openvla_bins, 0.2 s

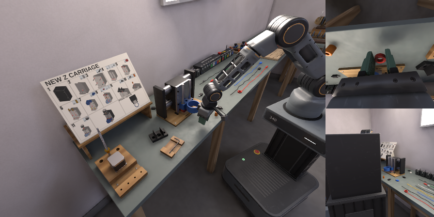R 225 62 851, -4 73 68, -63 51 -59, 28. Base. Camera 637, -8 -79 -61

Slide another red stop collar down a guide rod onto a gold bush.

123 94 120 128 131 130 69 128 128 128
